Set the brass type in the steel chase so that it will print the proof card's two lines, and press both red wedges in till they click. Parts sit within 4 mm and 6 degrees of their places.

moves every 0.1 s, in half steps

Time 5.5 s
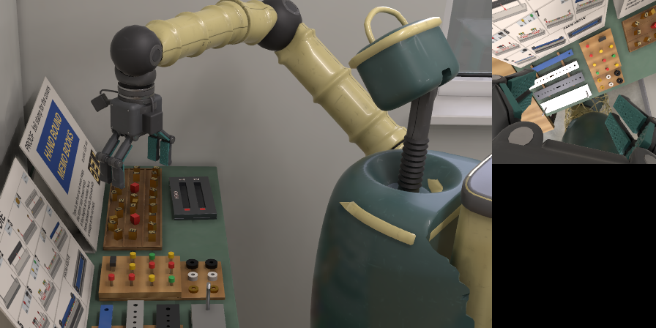C525 R459666583500600500559501581112e522623684

hold
hold
R498502498500500502500
R495504493501502506500
R492506488502504511500
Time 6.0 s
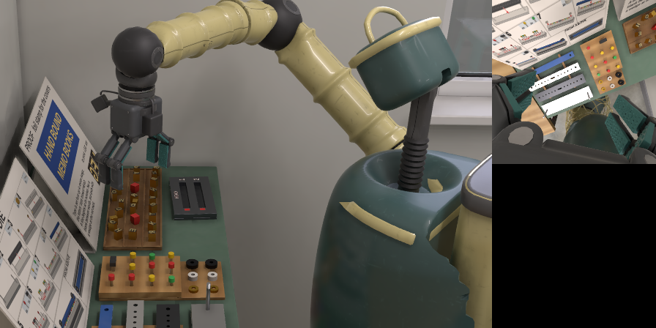C525 R458667581495600500560503580112e523622683

R488508486501506514500e501496496
R485510485500508520500e500498498
R481512484499510524500e504494499
R477510481497510528500e507490497
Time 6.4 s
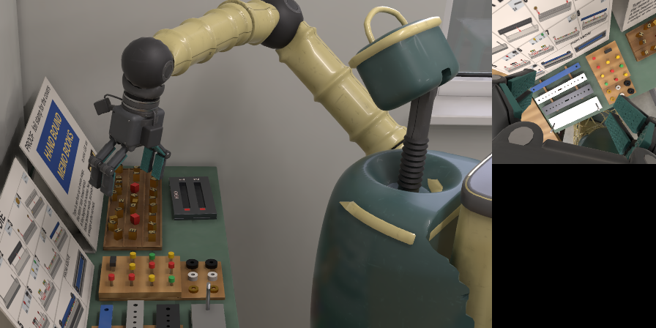C525 R454669578481598501564512576112e523622682

R474508479496510530500e509488498
R470506476494510533500e509488496
R471504470491508537500e511488498
R475500463488504541500
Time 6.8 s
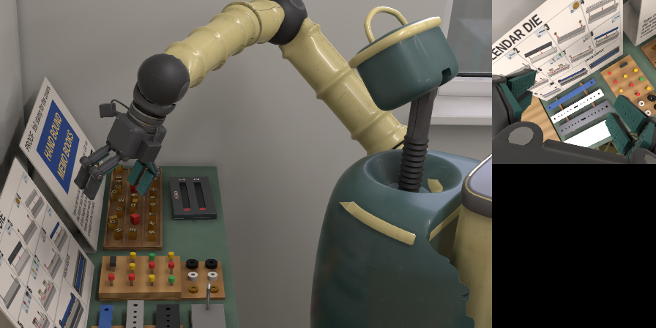C525 R448670572457590498563532571112e525619681

R480496457486500540500
R485492450484498540500
R492490444480492541500e515484497
R502488437476486538500e516484499
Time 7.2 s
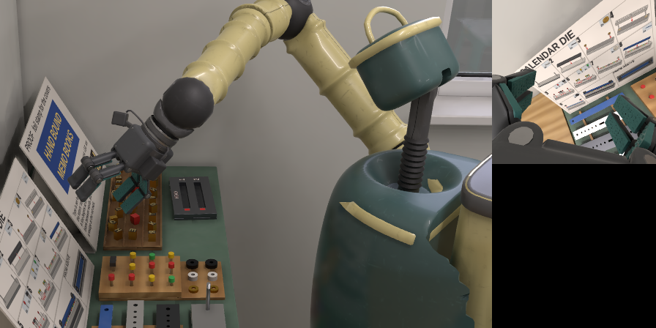C525 R445668561433572485547558567112e527616680

R509484441475484536500e522482504
R505476460469482533500e532480516
R499468486467482526500e545480533
R499466506468482520500e551482540
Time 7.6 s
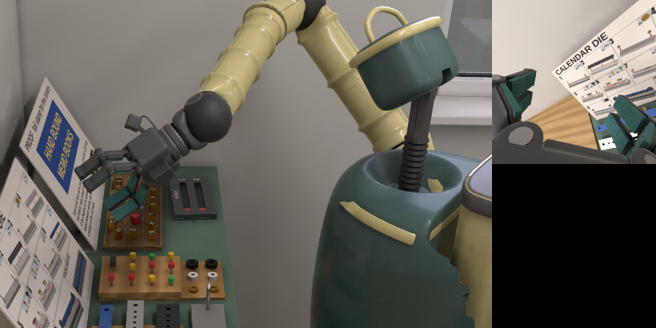C525 R446663554422550463525579555112e534611683

R508468510470478517500e555482541
R517466505475476514500e558478535
R526462503479472512500e562472526
R535460500486470512500e566466517
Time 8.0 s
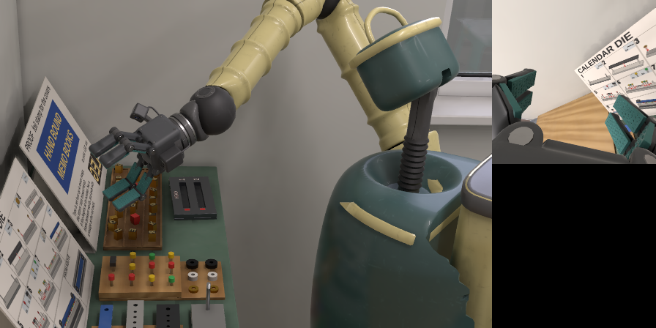C525 R451654555428533439504590543112e550604690

R544466502491470506500e567462511
R550478505496468501500e568464507
R555490510502468498500e568466505
R558502517507472495500e569470503
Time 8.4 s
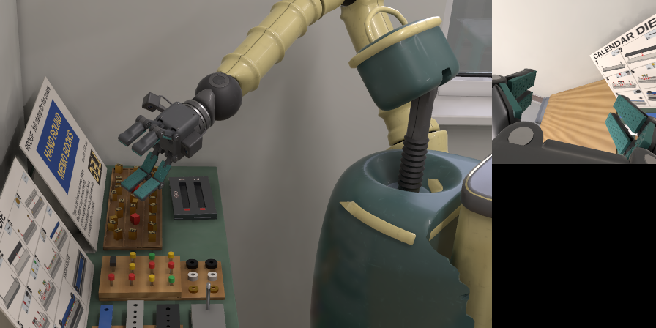C525 R462651556442532426495590543112e561598691

R561510524512474490500e565472500
R558518529515478487500
R554522537517480485500e559476499
R553526541519484485500e555480498
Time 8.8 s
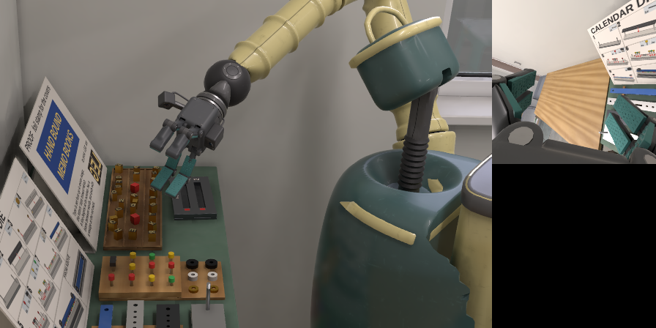C525 R474656563457546422496585552112e574593692

R549528544521488486500e554482496
R542528545521490486500e548484495
R536526546521494486500e544486494
R532524545521496486500e540488495
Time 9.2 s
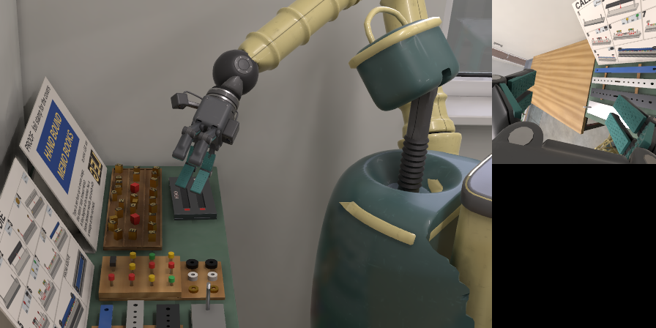C525 R484663574468562429501576566112e587590692

R529520540519498487500e531490496
R524516535516498491500e527492495
R517512528514498492500e522492494
R512510521509500494500e515494495
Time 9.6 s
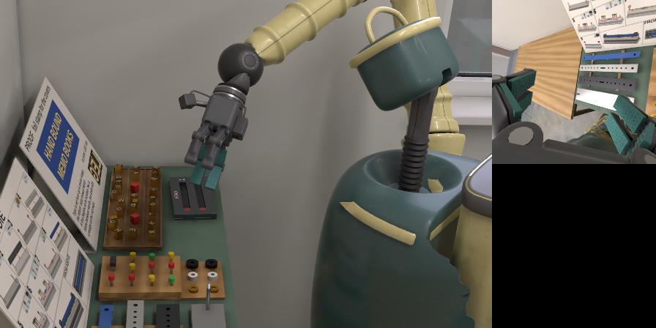C525 R488666580472570434505569572112e591589692

R508506514507500495500e511496496
hold
hold
R498500500
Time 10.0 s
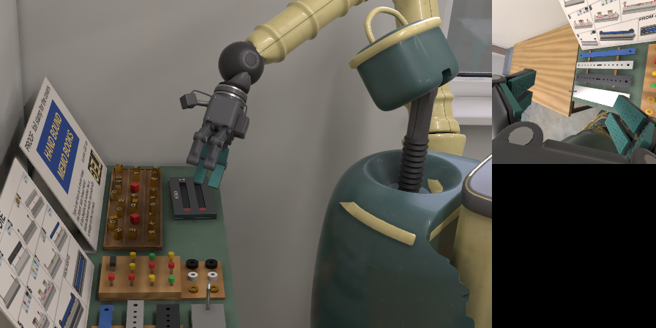C525 R489666582473572436506568574112e592589692

hold
hold
R500500500
R500500502 B499500502
R499500504500502500500 B499500504
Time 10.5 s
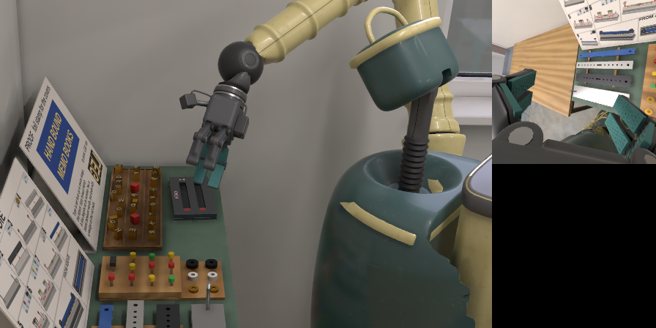C525 R489666581473572436506568573112e592589692

R497500506 B498500506
R495500507 B498500508
R496500509500502500500 B497500510
R495500513500504500500 B496500511
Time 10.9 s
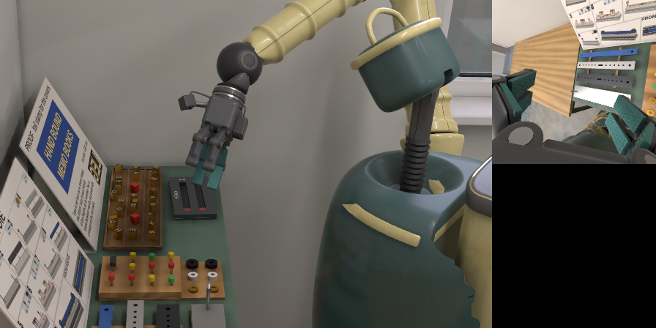C525 R489666580474572436505568573112e591589692

R495500517500504500500 B496500513
R494498521500504500500 B496500515
R492500523500504500500 B495500516
R493500525500506500500 B494500517
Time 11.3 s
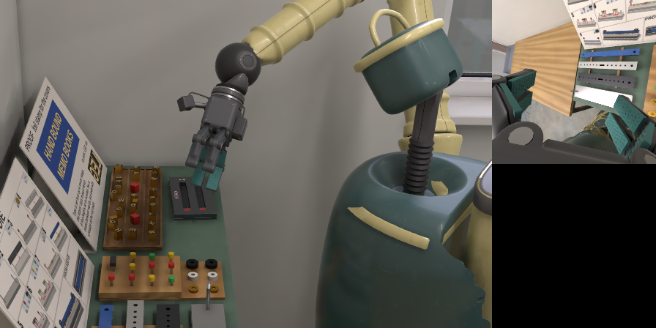C525 R489666579475572435504568573112e589589692

R493500527500506500500 B494500519
R490500529500506500500 B494500520
R488500532500508500500 B493500521
R491498535502508500500 B493500522
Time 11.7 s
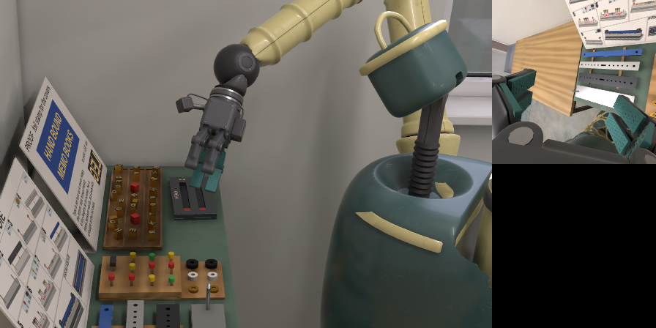C525 R489666578476572435503568573112e588590692

R493498535502508500500 B493500522
R489500537500510500500 B492500523
R489500537500510500500 B492500524
R491500539500508500500 B492500524
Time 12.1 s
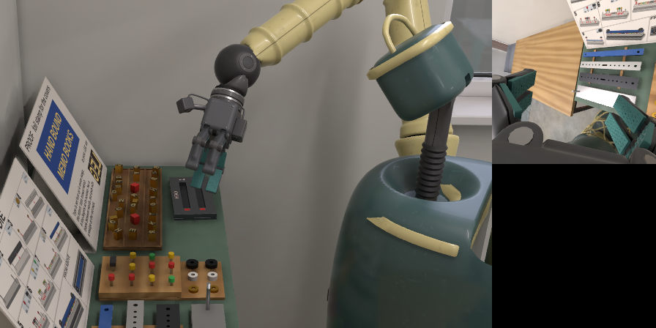C525 R489666577476572435503568573112e587590692

R490500541502508500500 B492500524
R488500542502510500500 B493500524
R491498539500510500500 B493500524
R490500541500510500500 B492500523
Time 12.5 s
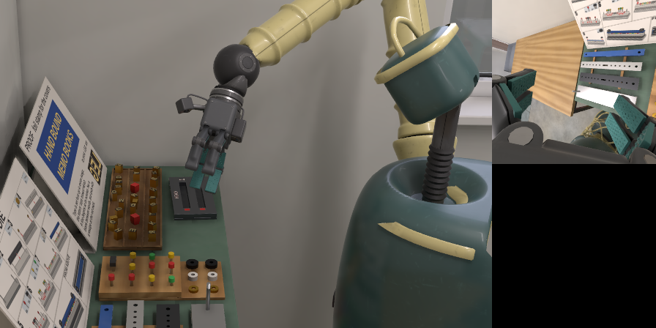C525 R489666576476572434503568573112e586591693

R490500541500508500500 B492500523
R493500537502508500500 B493500522
R491502539502510500500 B493500522
R491500537500510500500 B494500521
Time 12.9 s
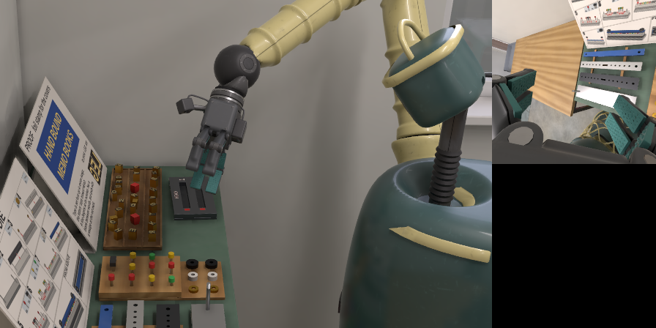C525 R489666576476572435503568573112e586592693

R493498535500508500500 B494500519
R491500535502508500500 B494500517
R494500533502508500500 B495500517
R494498529500506500500 B495500515
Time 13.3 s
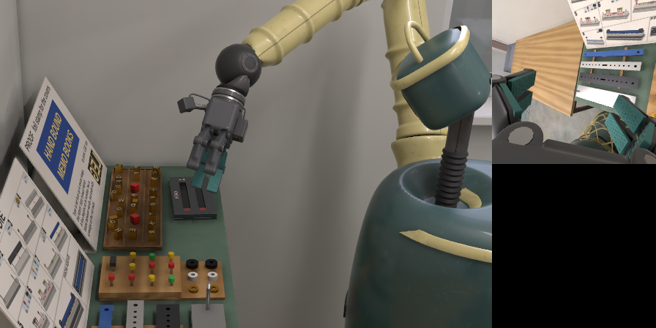C525 R489666577476572435503568573112e587592694

R492500529500506500500 B495500513
R497500526500506500500 B496500512
R498500522502506500500 B497500510
R496500520502506500500e513502509 B498500508
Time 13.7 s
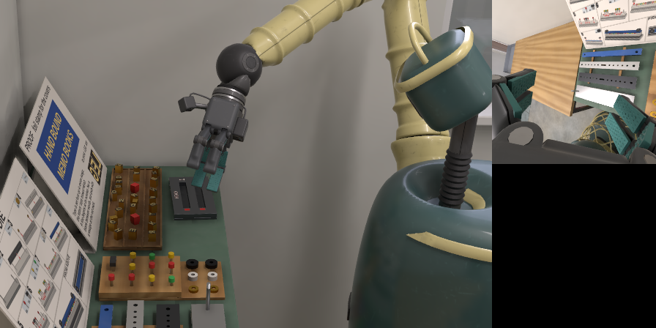C525 R489666578475572435503568574112e588593695

R499500516500504500500e510504510 B498500506
R499500514500504500500e509502506 B498500504
R500500510e510500502
R501500506
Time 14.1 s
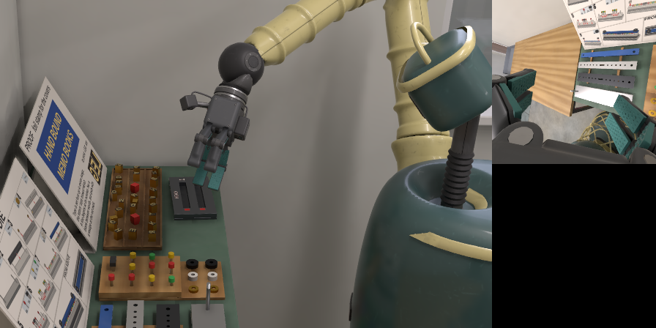C525 R490666579474572435504568573112e589594696

R499500506500502500500
R501500504
hold
hold
hold
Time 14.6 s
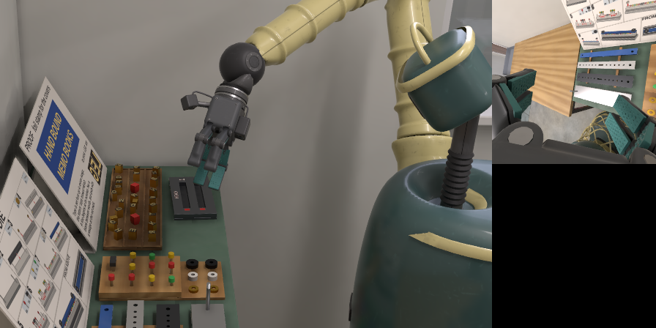C525 R490666580474572435505568573112e590594696

R498498512502502498500e498508512
R492496529505504495500e497520526
R485500558508506489500e492532541
R478508581511510486500e487546557
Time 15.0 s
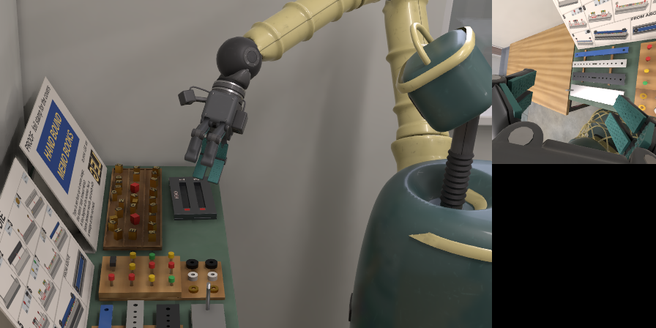C525 R488666587475575439510565576112e589598702

R472512594511512484500e482556564
R470516602514512482500e476564565
R468516602514512480500e472568564
R468516602514514480500e468572561
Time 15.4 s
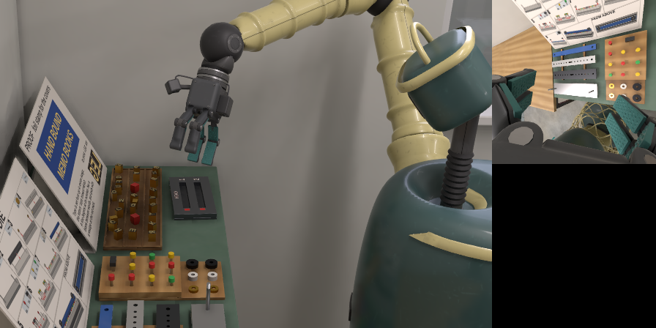C525 R482669609480583448525556579112e584612716

R468518602514514480500e469572555
R468518604512514480500e479550537
R468518604510512478500e491524517
R470518602510512478500e493512507
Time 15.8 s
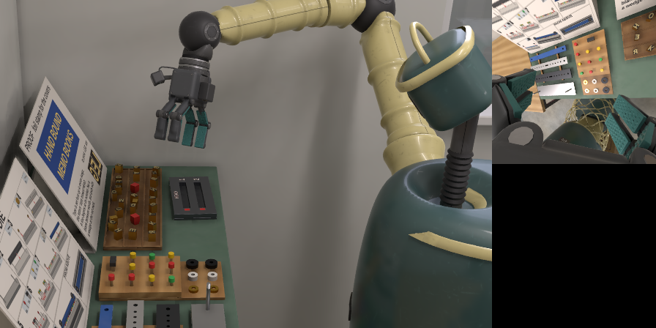C525 R475673632488589456540545580112e580623725

R468520602510514478500e489510504
R468520604510514480500e486506501
R466520605508512479500e482504499
R468520604508512477500e476506497
